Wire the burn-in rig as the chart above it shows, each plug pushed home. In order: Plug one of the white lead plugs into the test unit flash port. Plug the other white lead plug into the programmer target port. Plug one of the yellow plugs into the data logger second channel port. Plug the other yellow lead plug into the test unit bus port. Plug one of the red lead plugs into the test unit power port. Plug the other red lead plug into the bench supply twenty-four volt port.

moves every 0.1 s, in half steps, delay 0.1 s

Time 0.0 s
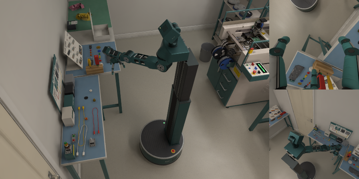C548 R445872656500600500402500482148t500416653i573542653m427542653e481803617

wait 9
R498500497
R485504488502498503500t500506500i495497500m505497500
R468508473503498508500t500512500i490494500m510494500
R444516451505496511500i490494500m510494500
R422518429507496517500t500509500i491495500m509495500
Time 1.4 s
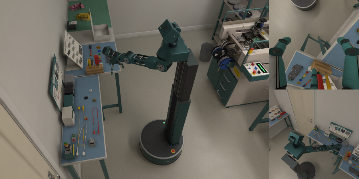C548 R440873653497600501402497481135t500424653i565538653m435538653e480805613

R412520414506494520500t500506500i491495500m509495500
R414522406504496521500t500505500i491495500m509495500
R418518401504496521500t500505500i491495500m509495500
R423520398502496521500t500507500i491495500m509495500
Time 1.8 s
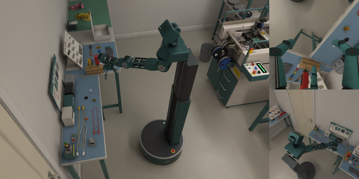C548 R422878635483598505404485477113t500433653i555532653m445532653e475810601

R428518394500496522500t500508500i491495500m510495500
R433514391497498521500t500508500i490494500m510494500
R441514386497498521500t500508500i490494500m510494500
R444512383496498519500t500508500i490494496m510494495
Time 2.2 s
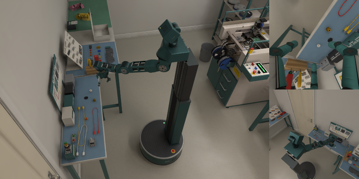C548 R407881612469595505408471475090t500442653i544526653m456525653e473814588

R451514379495498518500t500508499i490494490m510494490
R455510378493498519500t500508499i490494486m510494486
R465510375492500517500t500511496i490494488m510494488
R472510375491500516500t500512492i490494493m510494493
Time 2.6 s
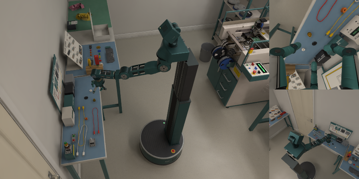C548 R397884587456590501413458475063t500452652i531518642m469518642e472817575

R476508374489500517500t500511489i491495497m509495497
R484508371488500515500t500512488m506497499
R491506371487500513500t500510491
R496506371487500513500t500508495
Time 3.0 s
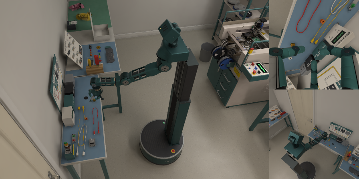C548 R392885560447585495418447479038t500467639i521512637m479512637e475821563

R504508372486500512500t500506499
R510506371485502510500t500503501
R520506371484502508500t500499501i491495495m509495495
R525504371483502507500t500502500i500500499m501500500
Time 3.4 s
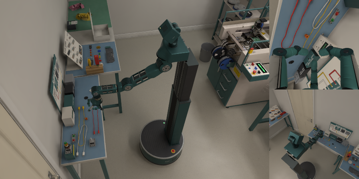C548 R394886532440579488422439486032t500474637i520512637m479512637e479826551

R531504374483500507500i501501500
R536502377482502505500t500503499
R545504379482502502500
R550504380481502501500
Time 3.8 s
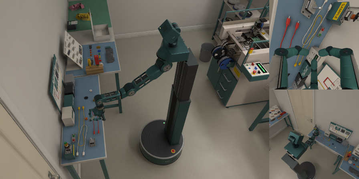C548 R401887506437575480424435495030t500476637i520511636m481511636e485829541

R557504383481502501500
R562504387482502498500
R568502390481500496500
R573504394482500495500
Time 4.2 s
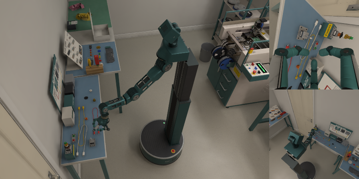C548 R413888481437572471424436505030t500476636i520512636m480511636e493833533

R578504398482502495500
R583504401483502492500
R589504407482502491500
R592502410483500489500
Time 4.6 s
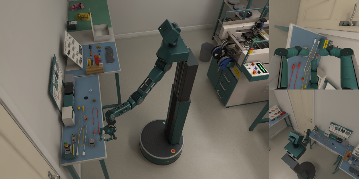C548 R430888460440571463421440514030t500476636i520512636m480511636e502837526

R598504413482500488500
R600502419484500487500
R604504426484500484500
R609502430486500483500
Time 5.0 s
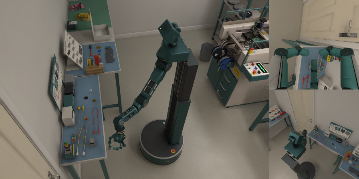C548 R451889442446572456416450521030t500476636i520512636m480511636e511840521

R611504436486500483500
R614504441488500482500
R618502446489500481500
R619502452489500481500
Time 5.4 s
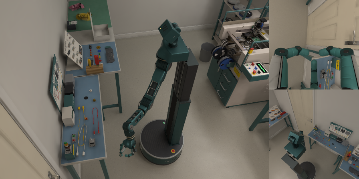C548 R475890429455574449410463525030t500476636i520512636m480511636e520843519

R621502458490498478500
R623502464492498477500
R624502470492498477500
R626502476494498477500
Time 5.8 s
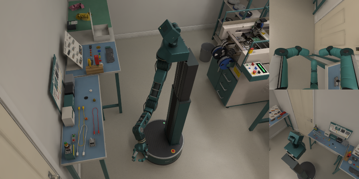C548 R501890420468577445406479527030t500476636i520512636m480511636e530846518

R627500481496496476500
R629498484497496473500
R627500492497496473500
R629500499499496474500
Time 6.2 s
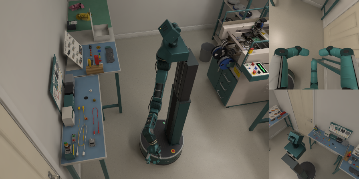C548 R528891416483580442403497525030t500476636i520512636m480511636e538849518

R628496504501496476500
R628496511502496474500
R626496517504494473500
R627496521506494472500
